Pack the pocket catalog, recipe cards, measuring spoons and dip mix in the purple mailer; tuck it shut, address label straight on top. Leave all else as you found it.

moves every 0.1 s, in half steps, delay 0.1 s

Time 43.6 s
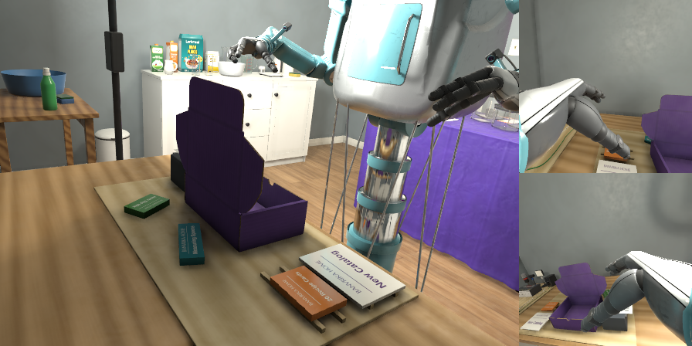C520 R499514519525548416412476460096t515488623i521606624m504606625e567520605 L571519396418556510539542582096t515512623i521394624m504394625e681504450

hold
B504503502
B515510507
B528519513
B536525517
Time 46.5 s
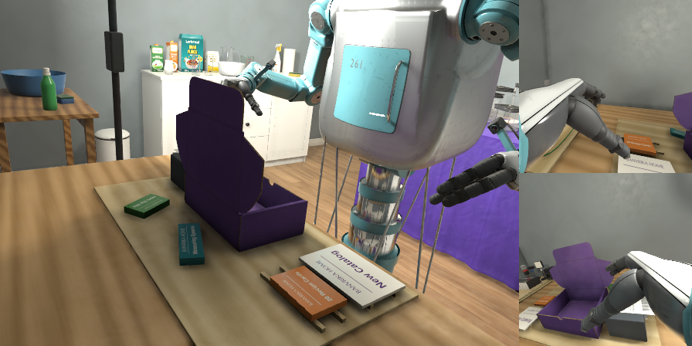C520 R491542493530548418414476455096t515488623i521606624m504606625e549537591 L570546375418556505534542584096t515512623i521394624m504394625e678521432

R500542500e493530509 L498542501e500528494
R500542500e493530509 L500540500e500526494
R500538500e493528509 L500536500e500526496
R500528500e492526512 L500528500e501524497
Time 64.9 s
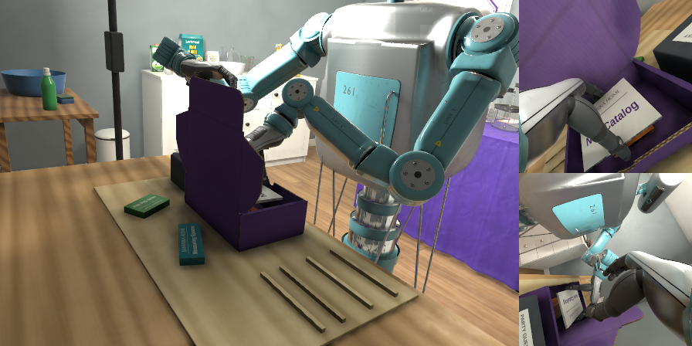C520 R479537478527573437583449477069t515505625i521589626m504589625e489542555 L497575438494600496583507556096t515514622i522395624m504396625e578554417

L502554499
L502550499
L502532499
L500510500
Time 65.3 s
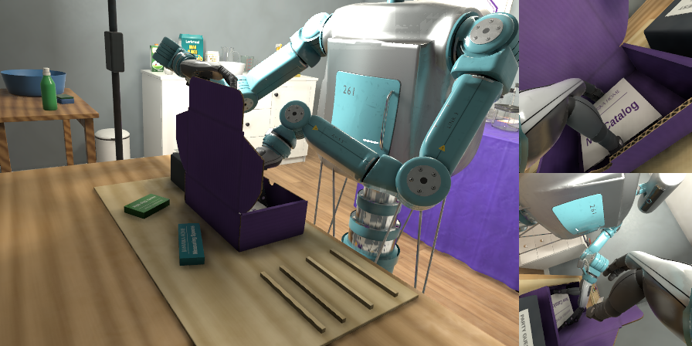C520 R479537478527573437583449477069t515505625i521589626m504589625e489542554 L497586438494600496583507556096t515514622i522395624m504396625e582557418

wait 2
Lt500496501i500501501m500502500
Lt501500500i500501500m500501500
Lt500501499i500500499m500499500
Lt500502499i500499499m500498500
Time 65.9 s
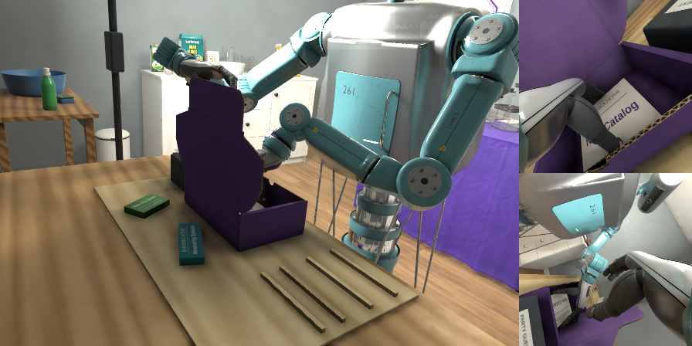C520 R479537478527573437583449477069t515505625i521589626m504589625e489542555 L497586438494600497583507556096t515516622i522395624m504396625e583557418

Lt500502499i500495497m500497500
Lt500502499i500492497m500497500
Lt500502499i500491496
Lt500500499i500494496m500496498
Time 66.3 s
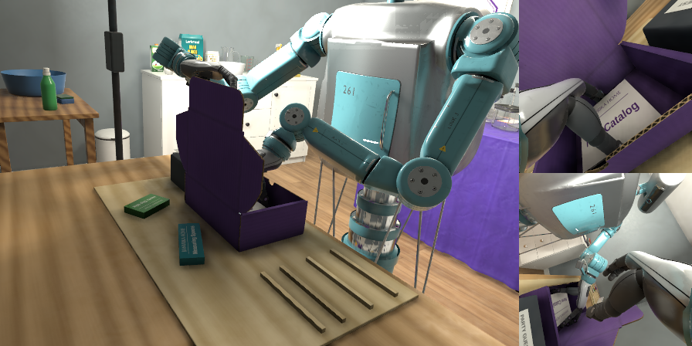C520 R479537478527573437583449477069t515505625i521589626m504589625e489542554 L497586438494600496583507556096t515518620i522391623m504393625e583557418

Lt501499500i500498499
Lt502498501i500499499
hold
hold
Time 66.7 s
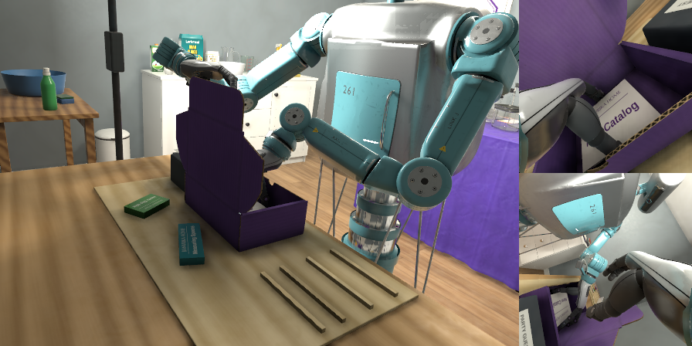C520 R479537478527573437583449477069t515505625i521589626m504589625e489542555 L497586438494600496583507556096t517517621i521392623m504391623e583557418

Lt498500500m500498499
Lm500497499
hold
hold
L500488500
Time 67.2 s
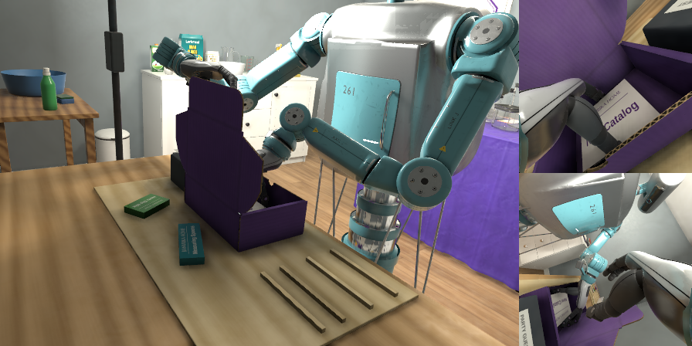C520 R479537478527573437583449477069t515505625i521589626m504589625e489542555 L497586438494600496583507556096t515517621i521393624m504390623e583557418

L500474500m501497500
L500452500
L502432499
L511418494m500499499
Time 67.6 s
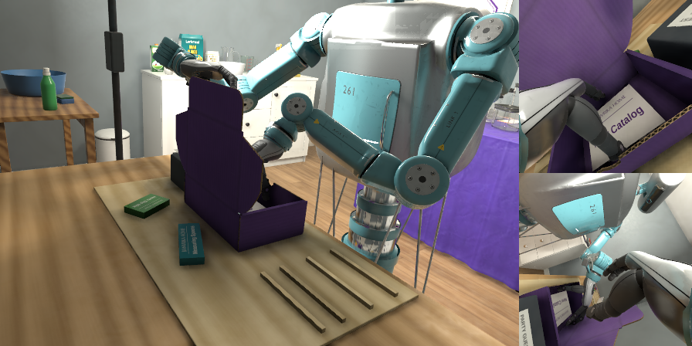C520 R479537478527573437583449477069t515505625i521589626m504589625e489542554 L498579438494600497583507556096t515517621i521393624m505388623e581557418

L519418493e477480485
L515446494m500501500
Lm500502501
L502500499
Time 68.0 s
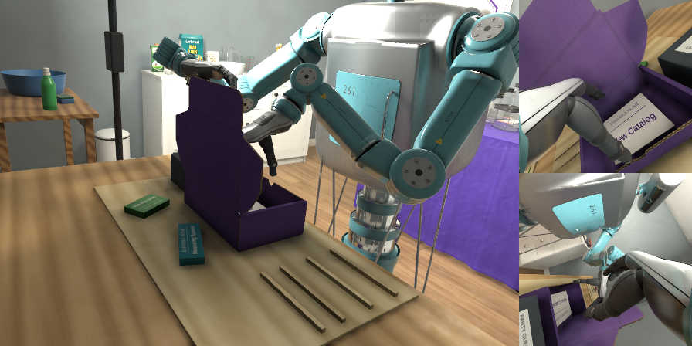C520 R479537478527573437583449477069t515505625i521589626m504589625e489542555 L500565437494600497583507556096t515517621i521393624m505388622e577553416

hold
L505498496500502500500t500496502i500504501m500504501
L524486474504514499500t500491504i500506502m500509502
L548472446508526499500t500487503i500506501m500512502
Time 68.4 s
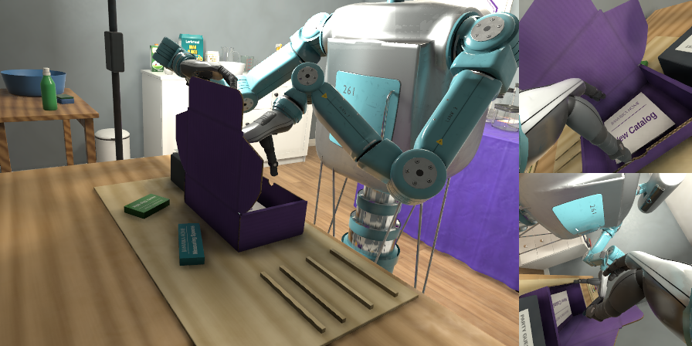C520 R479537478527573437583449477069t515505625i521589626m504589625e489542555 L501565436494600497584507554096t515516622i521397625m505391624e577553415

L561470428509534501500i500501500m499510501
L563476423507536502500i500499499
L561484422505536502500t500498500i500497498m500502500
L560490420504536505500i500496498
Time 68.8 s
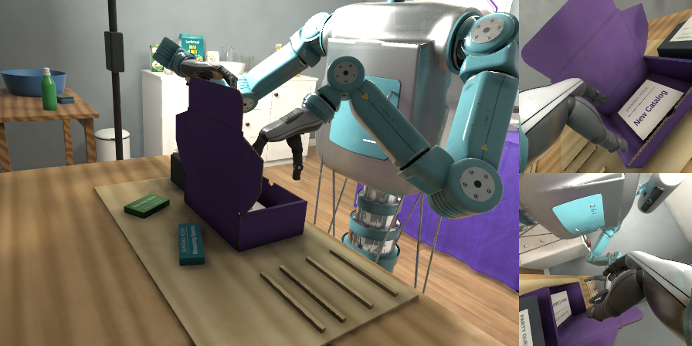C520 R479537478527573437583449477069t515505625i521589626m504589625e489542555 L514559421493600504594505533085t515504624i521405627m504403625e592552401

L561498418503534508500i500496498
L560504420503534509500t500498500i500492498m500501500
L555508424502534512500t500493501i500495499m500503500
L552512427499532515500t500501500i500497498m500501500
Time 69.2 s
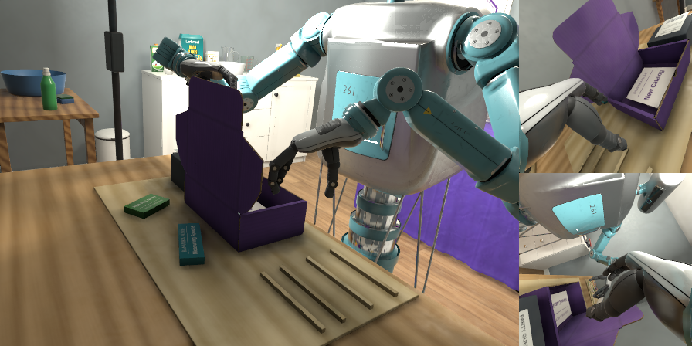C520 R479537478527573437583449477069t515505625i521589626m504589625e489542555 L527559405489599508599511507085t515502624i521401626m504403625e617545389

L549514435500532517500m500499500
L546516445501530519500i500502499
L539514456500528523500i500502500
L533512469501526525500
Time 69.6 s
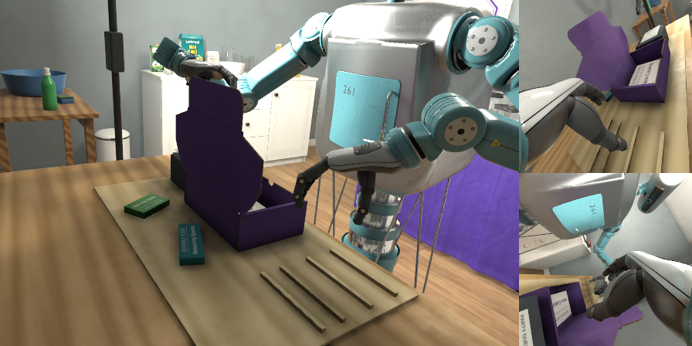C520 R479537478527573437583449477069t515505625i521589626m504589625e489542555 L536562392478597512596524485085t515503624i521402625m504403625e638534385

L527510481502524527500
L521506492503522525500
L512502498502514516500
hold
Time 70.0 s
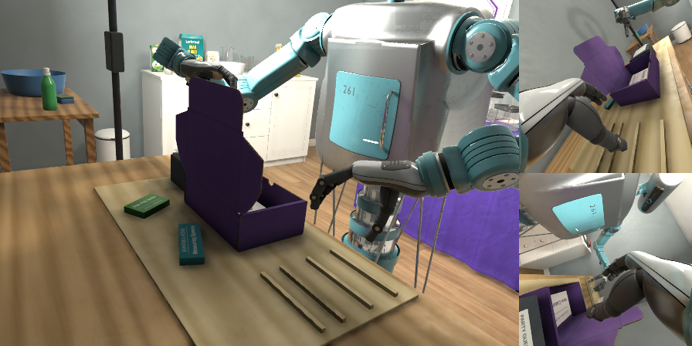C520 R479537478527573437583449477069t515505625i521589626m504589625e489542555 L541563388462591518586541470085t515503624i521403626m504403625e647533388

hold
hold
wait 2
B509500500
B524500500
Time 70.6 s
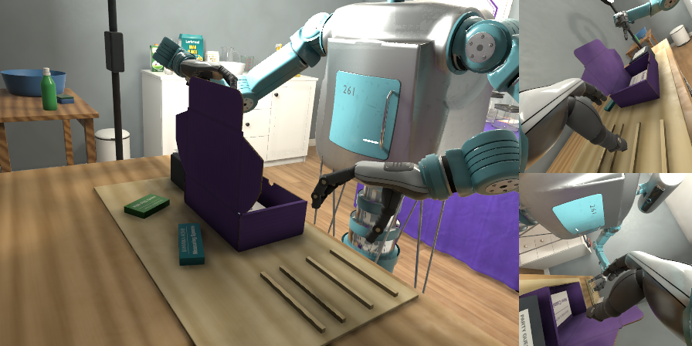C520 R479537478527573437583449477069t515505625i521589626m504589625e489542555 L541563388462591518585542469085t515503624i521403626m504403625e648534389

B539500500
B548499501
B549499501
B541500500
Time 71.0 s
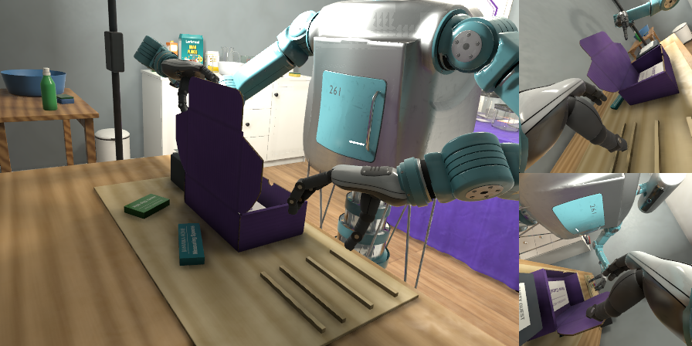C520 R466537469527573437583449477069t515505625i521589626m504589625e476542546 L529563380462591518585542470085t515503624i521403626m504403625e635534381

B527500500
B511500500
hold
hold
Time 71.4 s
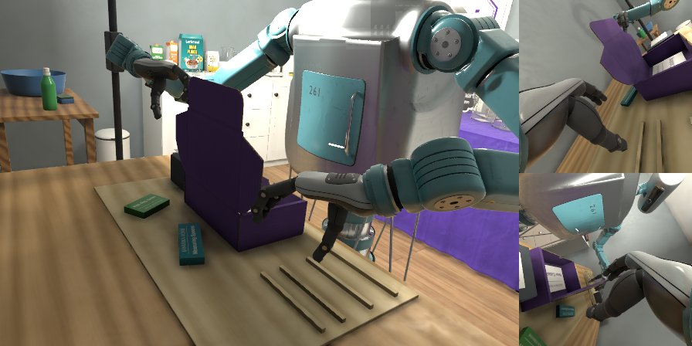C520 R455537461528573437583449477069t515505625i521589626m504589625e465542538 L518563372462591518585542470085t515503624i521403626m504403625e624534373

hold
hold
hold
hold
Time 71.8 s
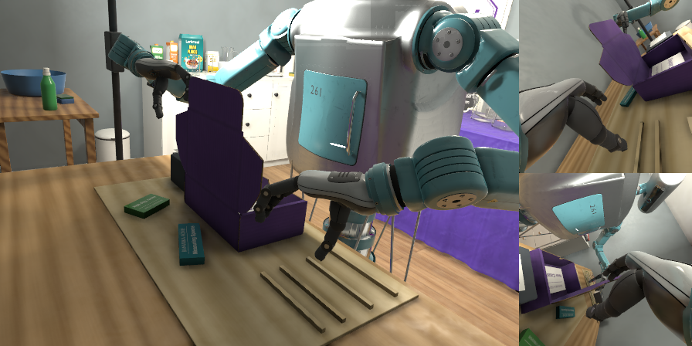C520 R456537462527573437583449477069t515505625i521589626m504589625e466542539 L519563373462591518585542470085t515503624i521403626m504403625e625534374

L469504514510502492500t500494500i500505500m500506500
L436510528521506482500t500489500i500510500m500511500
L422512531526506478500t500495500i500502500m500501500
L424514530526506478500t501486500i500508500m500504500
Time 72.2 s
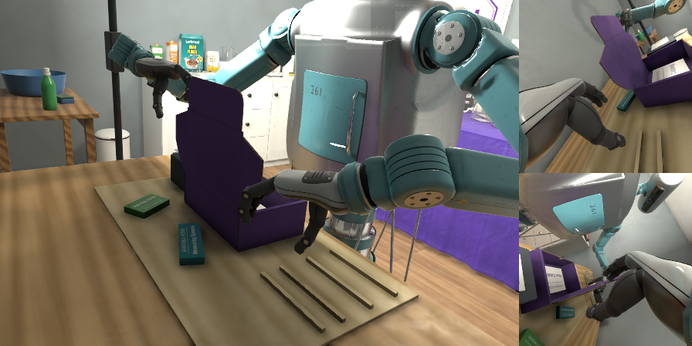C520 R456537462527573437583449477069t515505625i521589626m504589625e466542539 L510564377470591528588538471070t515496624i521410626m504411625e617536371

L428516531525506480500t500497500i500503500m500504500
L429520533525506480500m500505500
L432524536524506478500t500495500i500504500m500503500
L433528538524506478500t500501500i500501500m500501500
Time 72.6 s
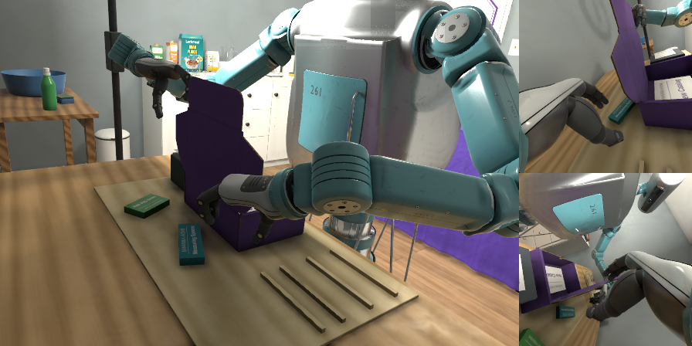C520 R456537462527573437583449477069t515505625i521589626m504589625e466542539 L496568384486588546592529473062t515491625i521414626m504414625e595542370

L437530543524506478500t500502500
L438534546524506478500
L441536554524506478500
L447536554523506481500
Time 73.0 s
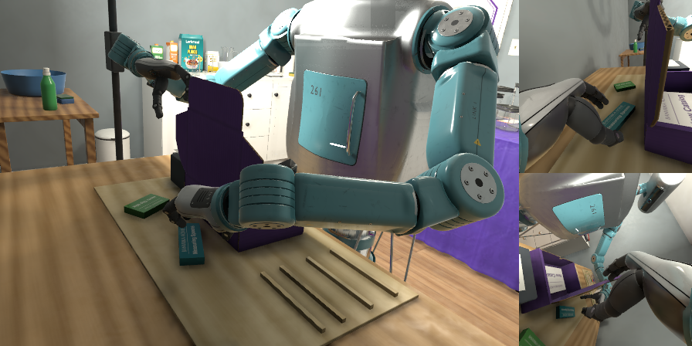C520 R456537462527573437583449477069t515505625i521589626m504589625e466542539 L483575394503578562594518473062t515491625i521415626m504414625e574544374

L468524535513502489500
L488510513503500497500
hold
hold
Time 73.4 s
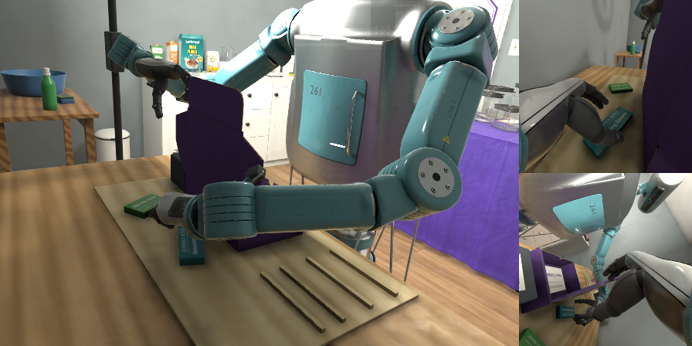C520 R456537462527573437583449477069t515505625i521589626m504589625e466542539 L477578401510572568595514472062t515492625i521415626m504414625e563544380

L499518498
L502534499
L502542499
L500540500
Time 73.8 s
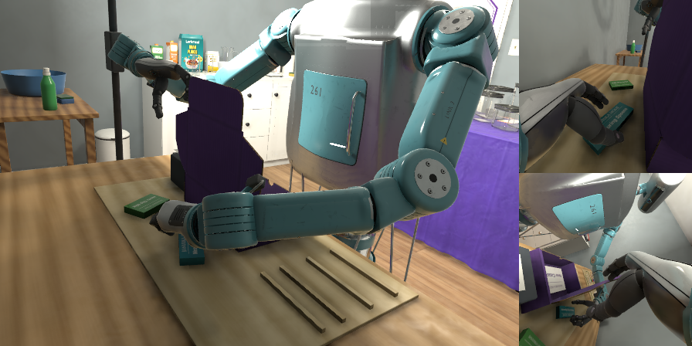C520 R456537462527573437583449477069t515505625i521589626m504589625e466542539 L477583401509573568595514472062t515492625i521415626m504414625e562545381

L500524500
L500508500
Lt498500500
hold
Lt497498500i500502500m500503500
Lt498492500i500507500m500508500
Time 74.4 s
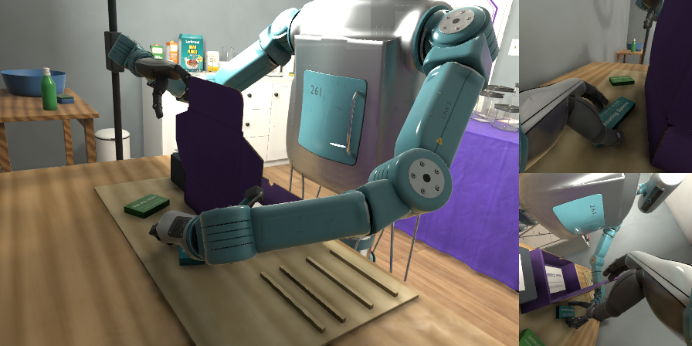C520 R456537462527573437583449477069t515505625i521589626m504589625e466542539 L477587400509573568595514472062t517492625i521415626m504414625e560545382

Lt498488500i500511500m500512500
Li501511500m500512500
Lt497489500i500512500m500511500
Lt498490500i500507500m500505500
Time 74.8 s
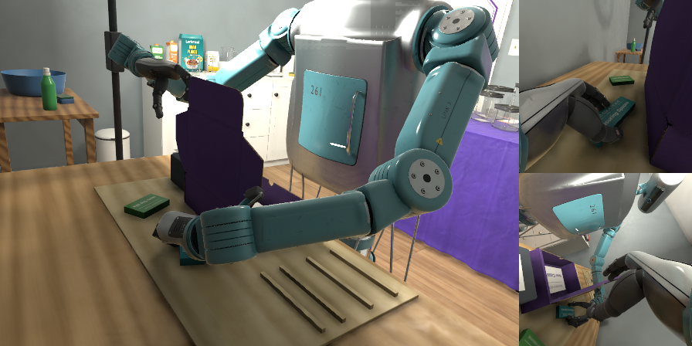C520 R456537462527573437583449477069t515505625i521589626m504589625e466542539 L477587401509573568595514472045t517484625i521423626m504426625e561545382

Lt498498499i500504499m500501499
Lt499489498i499508498m500503498
L503506501t500482495i499514496m500507497
L503506501499500498500t500479495i499516496
Lt500479495i499518496m500509498
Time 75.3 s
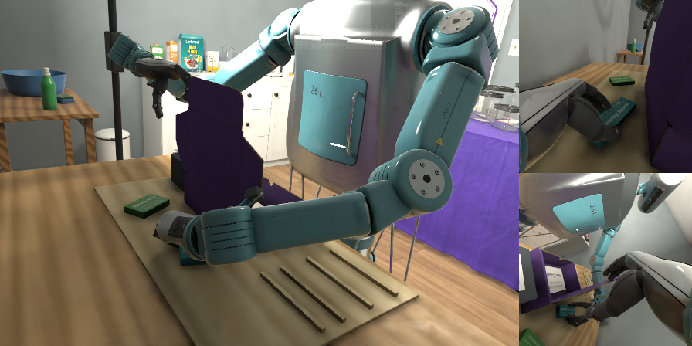C520 R456537462527573437583449477069t515505625i521589626m504589625e466542539 L477587401509573568595514473041t517482624i521425626m504428625e561545382

Lm500508498
L502504499
L504498499
L503488501
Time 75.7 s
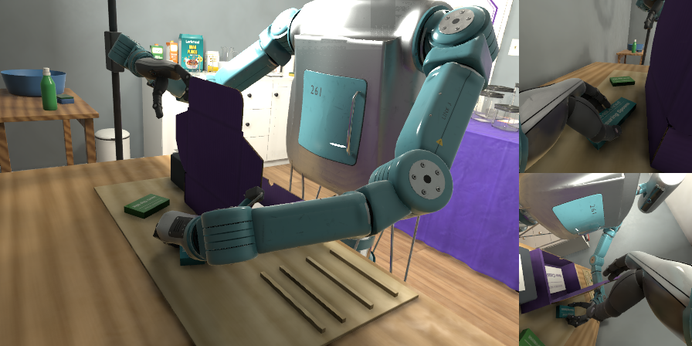C520 R456537462527573437583449477069t515505625i521589626m504589625e466542539 L477587401508572568595514473040t517482624i521426626m504428625e561545382

L503476501
L500468500t500481496i500508498m501513496
L500476500t499488498i500498501m501514496
L500490500t499489498i500495502m501515496
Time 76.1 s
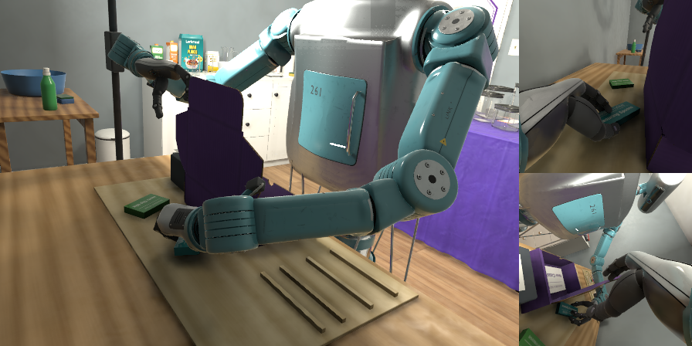C520 R456537462527573437583449477069t515505625i521589626m504589625e466542539 L477582401509573568595513473028t517476623i521440623m503426626e562545381

hold
Li500499501m501514496
L504496494501500502500
L527486469496498506500
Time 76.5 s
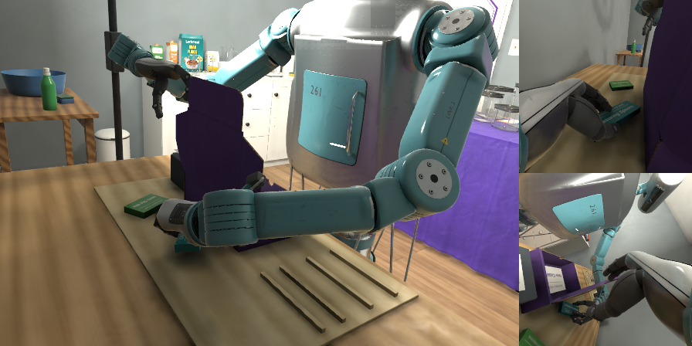C520 R456537462527573437583449477069t515505625i521589626m504589625e466542539 L477581401509573568595513473031t517477624i521436625m503427626e562545380

L551476441490496512500
L565468427487496516500
L571464427486496514500e582486461
L572460431488496513500t499487497i500501499e582480463
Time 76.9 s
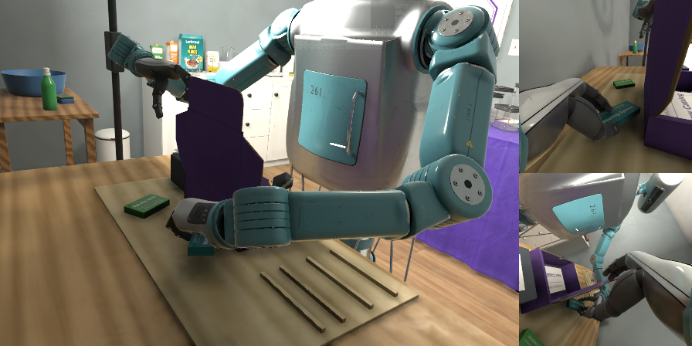C520 R456537462527573437583449477069t515505625i521589626m504589625e466542539 L486577390502577563595519474031t517478624i521436625m503427626e574545375

L572454435488496513500t499485496i500503498m501514495
L575448443490496512500t499483496i500504499m501515495
L576442451490496512500t499482495
L576436463491496510500t499480495i500503500m501518494
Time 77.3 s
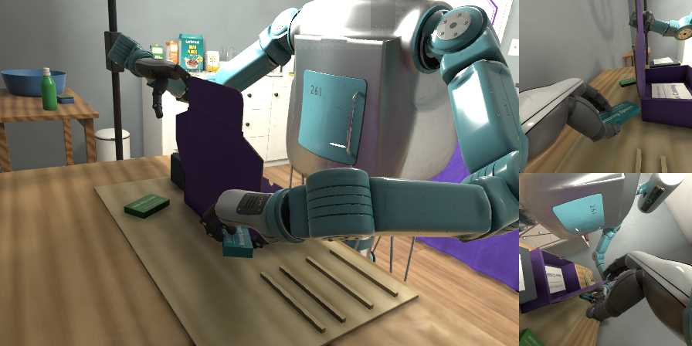C520 R456537462527573437583449477069t515505625i521589626m504589625e466542539 L501567376492583555593526475030t517477624i521438624m503427626e592540369

L575430479492494507500
L572428505497494503500
L563430532501494502500
L541448566503494497500
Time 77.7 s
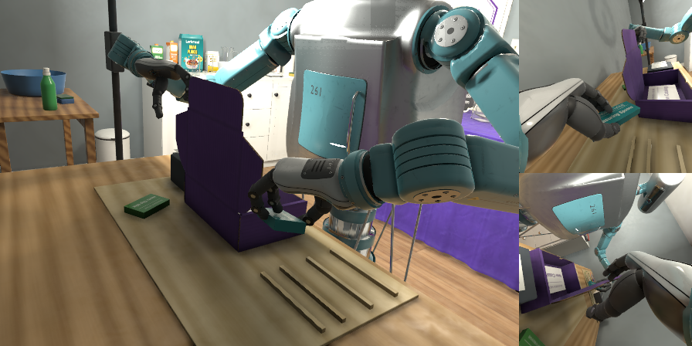C520 R456537462527573437583449477069t515505625i521589626m504589625e466542539 L517553372485585550593530477028t517477624i521440624m503427626e611532366

L520470589508494493500t499481495i500500499m502517494
L501494600512494491500
L486512601514496491500
L477526598514496491500
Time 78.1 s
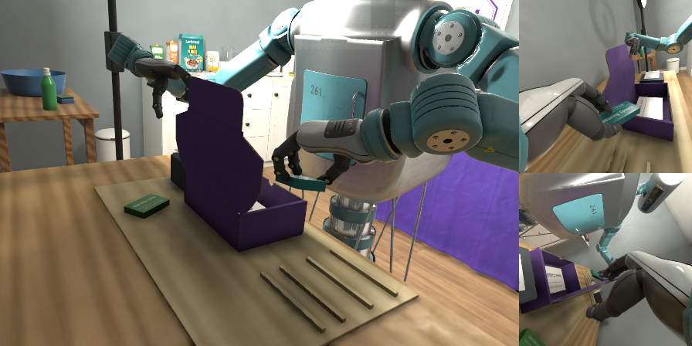C520 R456537462527573437583449477069t515505625i521589626m504589625e466542539 L522546389486584552595527483028t517477624i521440623m503427626e621526367

L469536595512496491500
L465544590512498491500
L462550587512498491500
L460554583510498492500i500499501m501518493
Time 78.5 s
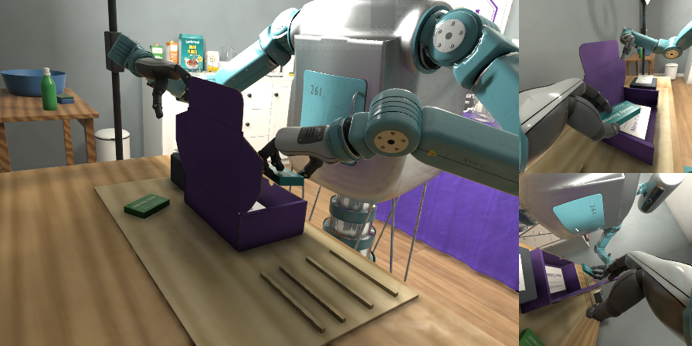C520 R456537462527573437583449477069t515505625i521589626m504589625e466542539 L516553409490580559597521488028t517477624i521440623m504427626e614534369

L459558579511498494500
L458560577511498494500
L461562572510498492500
L466560559506498493500
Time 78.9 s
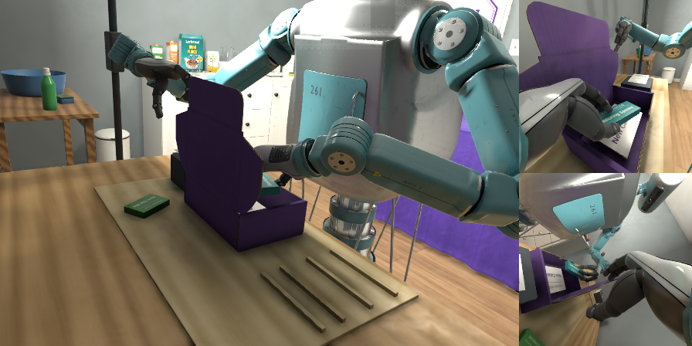C520 R456537462527573437583449477069t515505625i521589626m504589625e466542539 L508565427494575566598517490029t517477624i521439624m504427626e604548377

L475558541505498496500
L487556522
L496548508
L502528499t498484496i500498501m501517494
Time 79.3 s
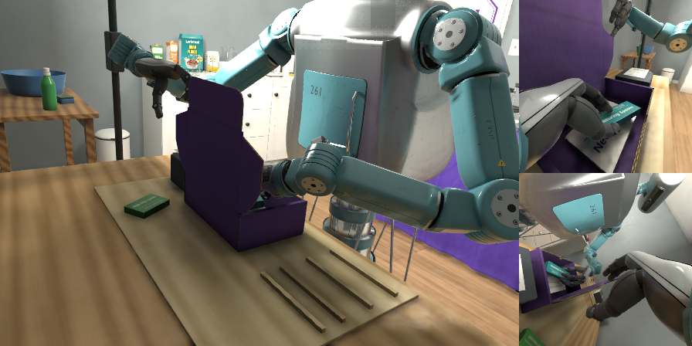C520 R456537462527573437583449477069t515505625i521589626m504589625e466542539 L502577436496572569599513492029t517477624i521439624m504427626e598555385

L502510499t498486497i499497501
Lt499484496m501518493
Lt500481495i499499501m501519493
R494502496500502500500t500495500i500504500m500504500 Lt500485496m501515495
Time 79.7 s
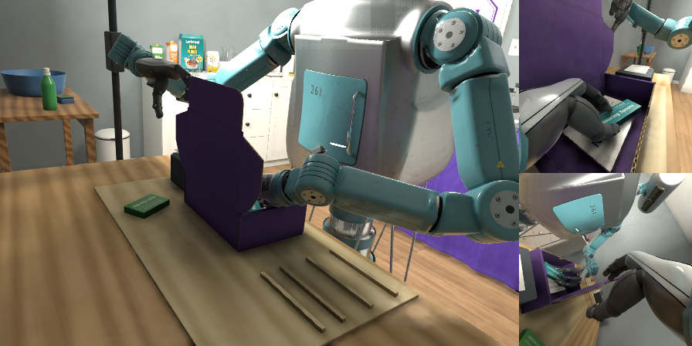C520 R456537462527573437583449477069t515505625i521589626m504589625e466542539 L502580437495572569599514492029t516477624i521440624m504427626e599555386

R468506476507508502500t500493500i500506500m500506500 Lt500495499i500499500m501505499
R440516454513516506500m500506500 L502502499t500501500m500499500
R441542445517518513500 L499500498t500501500i500498500m500499500
R457566448518516519500 L499492498t500502500i500497501m500498500
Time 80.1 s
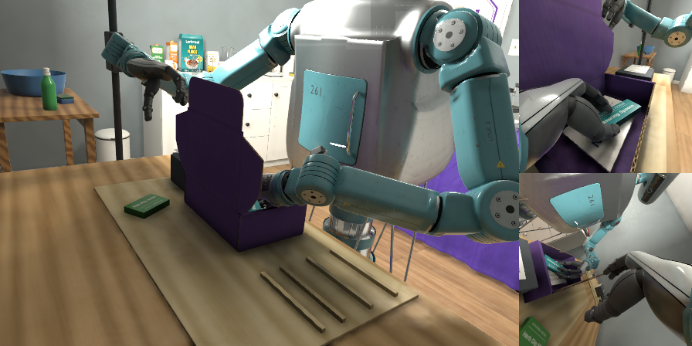C520 R449538457523576439582452470081t515499625i521595626m504595625e463539535 L502580437495572569599514492031t516479624i521440623m504426627e599555386

R474584452517514523500 L500464500t500502500i500497501m500498500
R488594455516510526500 L502438499t500505500i500492501m500495499
R503598461517508528500 L503434497495506508500t500510500i500483501m500491499
R513598465519508527500 L506444493490514519500t500514500i500479501m501488499
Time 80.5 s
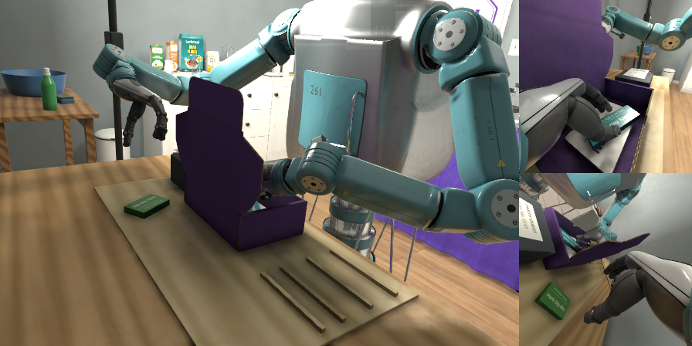C520 R442555447505585448585469457083t515498625i521595626m504596625e463540528 L502574436495573569599514492038t516482624i521435625m503423626e598554384

R522598468519506527500 L510454486487518524500i500482500
R528590473516504526500 L511460479488520526500
R520556484511502517500 L515466471487520528500
R509520495 L516468468487520528500i500498500
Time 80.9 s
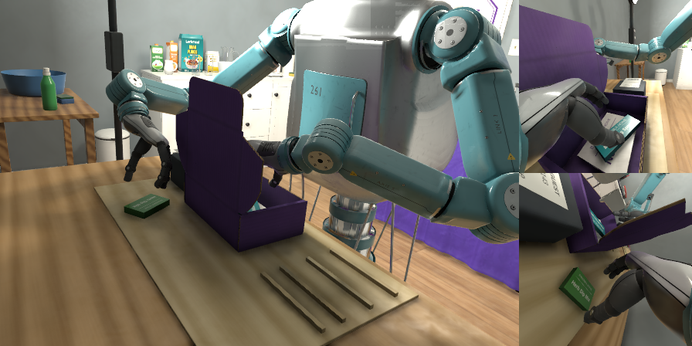C520 R445576441486590460587492451083t515498625i521595626m504596625e468545526 L504563433491577563594528479068t515495624i521413625m504411625e598550379

L517470464487520528500
L518474461487522528500
L516474458487522528500
L516474456488522526500
